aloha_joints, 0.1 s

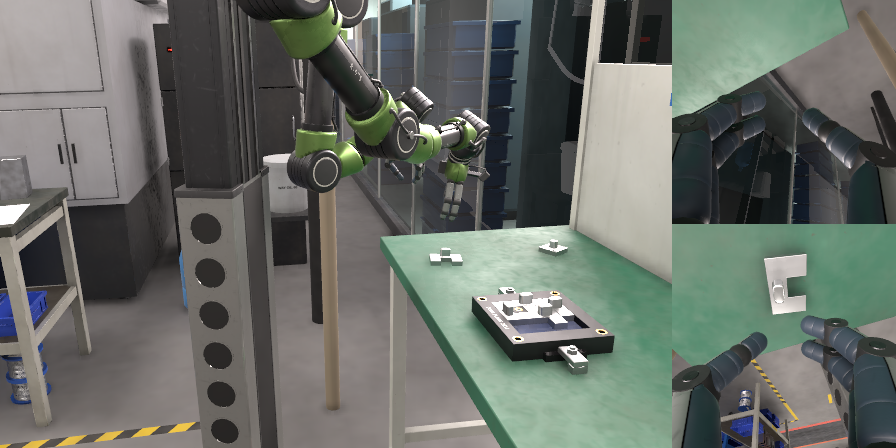R joints -59 40 51 30 -68 142, 351 356 134, -17 -9 -98, 9 -99 7, 29, tips 0 -23 145, 12 23 147, -12 22 146. L joints 45 -16 133 -44 -107 -76, 241 508 198, 20 34 -92, -92 37 -6, 32, tips 0 25 146, 12 -24 146, -12 -24 147. Torso joints 774. Base. Camera 310 -1100 549, -17 94 -29, 99 17 -2
[0.791, -0.277, 2.326, -0.772, -1.873, -1.323, 0.25, 0.000, 0.025, 0.146, 0.012, -0.024, 0.146, -0.012, -0.024, 0.147, -1.030, 0.695, 0.889, 0.518, -1.181, 2.481, 0.23, 0.000, -0.023, 0.145, 0.012, 0.023, 0.147, -0.012, 0.022, 0.146, 0.774, 0.000, 0.000, 0.000]

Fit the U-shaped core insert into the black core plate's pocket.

[0.789, -0.279, 2.323, -0.772, -1.871, -1.318, 0.25, 0.000, 0.026, 0.146, 0.012, -0.024, 0.146, -0.012, -0.024, 0.147, -1.030, 0.699, 0.877, 0.520, -1.175, 2.477, 0.23, 0.000, -0.022, 0.145, 0.012, 0.023, 0.147, -0.012, 0.022, 0.146, 0.748, 0.000, 0.000, 0.000]
